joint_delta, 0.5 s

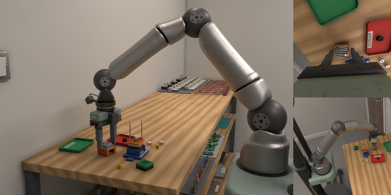R joints 17 35 35 100 -24 53 44, 558 84 41, 0 0 -100, -26 -97 0, 56. Torso joints 432. Camera 59 998 414, 35 -92 -20, -93 -36 0

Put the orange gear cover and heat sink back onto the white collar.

R490519485510487471509500
